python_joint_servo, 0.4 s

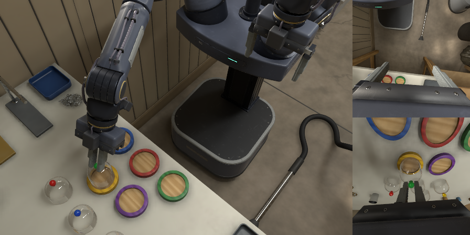R joints -18 78 1 30 -28 53 17, 757 13 897, 45 8 -89, -17 98 0, 15. L joints -8 2 2 101 -20 82 14, 374 243 1098, 0 0 -100, 0 100 0, 110. Torso joints 499. Camera 898 378 1594, -45 -35 -82, -62 78 0
right.servo_j([-0.321, 1.356, 0.019, 0.526, -0.494, 0.928, 0.295])
right.gripper.move(0.015)
left.servo_j([-0.132, 0.034, 0.043, 1.755, -0.350, 1.425, 0.239])
left.gripper.move(0.110)
torso.move(0.499)

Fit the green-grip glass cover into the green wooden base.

right.servo_j([-0.329, 1.340, 0.023, 0.505, -0.489, 0.963, 0.285])
right.gripper.move(0.009)
